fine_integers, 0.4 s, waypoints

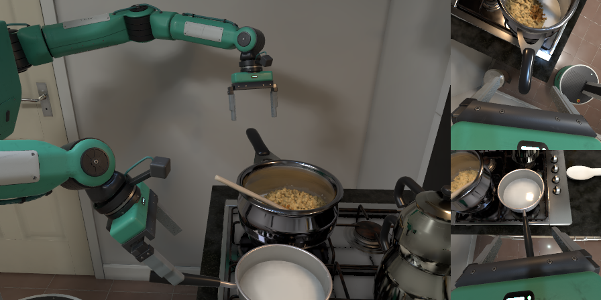R 654 -344 168, 57 10 -82, 17 -99 0, 110. L 800 184 216, 9 -30 -95, -96 -26 0, 110. Camera 758 -823 588, -4 90 -44, 100 4 0
65426,-34449,16817,-29334,-2481,-9333,10964,79979,18362,21603,23304,-17792,3731,11000

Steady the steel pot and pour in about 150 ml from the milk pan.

65158,-34519,17314,-29336,-2482,-9301,10964,79936,18562,22203,23290,-17786,3676,11000
